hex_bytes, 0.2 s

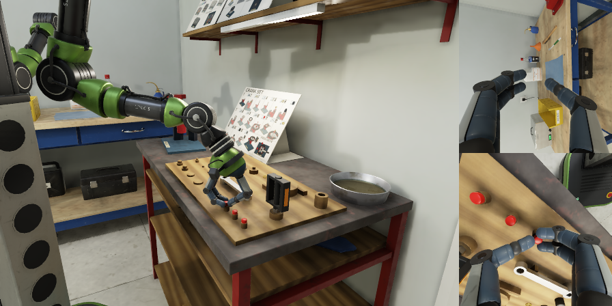R -4 346 654, 0 100 0, -95 0 33, 2, tips 0 -9 129, 12 9 131, -12 9 131. L -724 -19 1403, -4 30 95, 1 95 -30, 30, tips 0 24 145, 12 -23 146, -12 -23 146. Base. Camera 1223, 0 30 95, 100 -1 0

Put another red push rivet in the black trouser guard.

7E681678C7F67E9864FFF800800800800800800800800800800800800800800800C2B800800800800800800800800800800800800
